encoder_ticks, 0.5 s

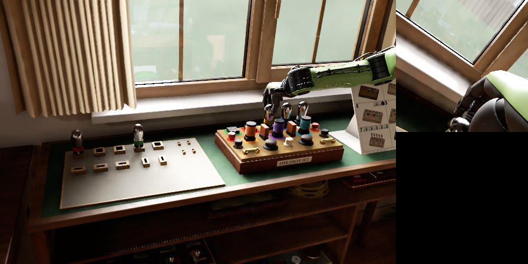R joints -4 56 94 -99 97, 363 -624 137, -6 -33 -94, -12 -93 34, 32, tips 15 22 124, 25 69 125, 6 70 125, -10 43 56. Torso joints 738. Base. Camera 980 375 569, -30 -86 -43, -95 31 3
2007,2686,3116,926,3147,32,15,22,124,25,69,125,6,70,125,-10,43,56,738,0,0,2048

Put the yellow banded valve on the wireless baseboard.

2007,2693,3132,910,3147,41,15,18,125,25,74,125,6,75,125,-10,43,56,738,0,0,2048
